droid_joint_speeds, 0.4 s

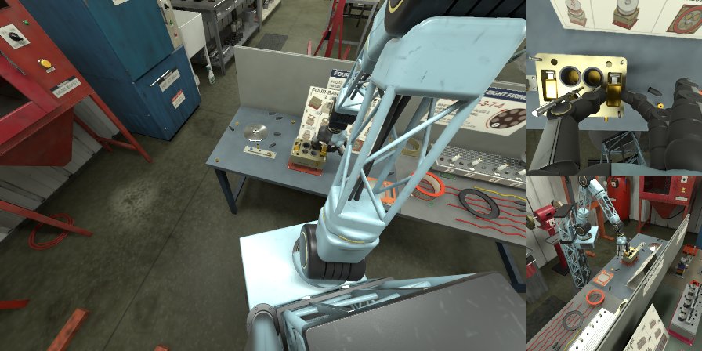R joints 15 13 -12 134 2 18 92, 516 -233 965, 23 -15 -96, -50 -86 2, 21, tips 0 -24 175, 30 108 170, 0 20 178, -30 106 171. Torso joints 475. Base. Camera 9 188 1614, 54 -12 -83, -22 -98 0

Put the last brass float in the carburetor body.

[0.06, 0.04, 0.05, 0.01, 0.04, -0.05, -0.09, 0.96, 0.000, 0.000, 0.000, 0.000, 0.000, 0.000, 0.000, 0.000, 0.000, 0.000, 0.000, 0.000, 0.000, 0.000, 0.000, 0.000]
